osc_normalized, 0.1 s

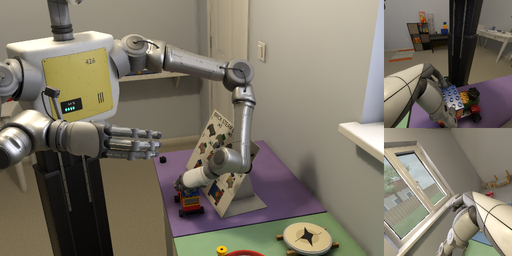R 635 -121 556, 22 94 -25, 97 -18 17, 104, tips 9 -10 133, 25 112 135, 7 113 135, -11 113 131. L 320 271 106, -46 27 -84, 48 88 2, 34, tips 14 -16 126, 17 -84 126, 7 -49 68, -11 -47 60. Base. Camera 1247 -519 879, -69 60 -40, 67 74 -4

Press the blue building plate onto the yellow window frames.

[0.000, 0.000, 0.000, 0.000, 0.000, 0.000, -1.00, 0.000, 0.000, 0.000, 0.000, 0.000, 0.000, 0.000, 0.000, 0.000, 0.000, 0.000, 0.000, 0.000, 0.000, 0.000, 0.000, 0.000, 0.000, 0.64, 0.000, 0.000, 0.000, 0.000, 0.000, 0.000, 0.000, 0.000, 0.000, 0.000, 0.000, 0.000, 0.000, 0.000, 0.000]
